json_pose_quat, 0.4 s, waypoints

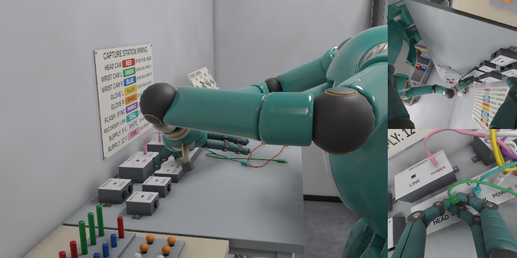R 602 -145 865, 66 -7 -75, -33 -92 -20, 0, tips 0 -11 144, 12 15 147, -12 -3 143. L 411 301 995, -13 -73 -67, 97 6 -25, 126, tips 0 101 126, 12 -102 129, -12 -102 128. Base. Camera 209 1140 1275, 24 -94 -24, -97 -24 -3
{"right": {"position": [0.602, -0.145, 0.865], "rotation": [0.036, -0.915, 0.193, -0.353], "gripper": 0.000, "thumb": [0.000, -0.011, 0.144], "index": [0.012, 0.015, 0.147], "middle": [-0.012, -0.003, 0.143]}, "left": {"position": [0.411, 0.301, 0.995], "rotation": [0.204, 0.587, 0.699, -0.352], "gripper": 0.126, "thumb": [0.000, 0.101, 0.126], "index": [0.012, -0.102, 0.129], "middle": [-0.012, -0.102, 0.128]}, "base": [0.000, 0.000, 0.000]}

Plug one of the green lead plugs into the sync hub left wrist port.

{"right": {"position": [0.602, -0.144, 0.861], "rotation": [0.036, -0.915, 0.193, -0.352], "thumb": [0.000, 0.008, 0.135], "index": [0.012, -0.009, 0.136], "middle": [-0.012, -0.011, 0.138]}, "left": {"position": [0.411, 0.301, 0.994], "thumb": [0.000, 0.103, 0.125]}}
